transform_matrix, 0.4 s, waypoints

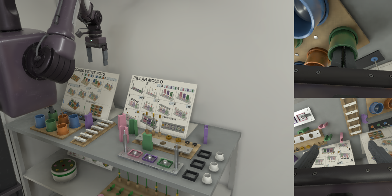R 472 86 421, 0 0 -100, 0 100 0, 110. L 386 468 46, 18 -12 -98, 55 83 0, 6. Base. Camera -325 -970 729, 69 63 -37, 67 -75 -3
right matrix: -1.000 -0.001 -0.002 0.472 -0.001 1.000 -0.003 0.086 0.002 -0.003 -1.000 0.421; gripper: 0.110
left matrix: -0.814 0.553 0.178 0.386 0.540 0.833 -0.120 0.468 -0.215 -0.002 -0.977 0.046; gripper: 0.006
base: 0.000 0.000 0.000

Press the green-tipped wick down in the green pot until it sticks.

right matrix: -1.000 -0.001 -0.001 0.471 -0.001 1.000 -0.003 0.085 0.001 -0.003 -1.000 0.421
left matrix: -0.814 0.553 0.179 0.387 0.539 0.833 -0.120 0.468 -0.215 -0.001 -0.977 0.037; gripper: 0.008
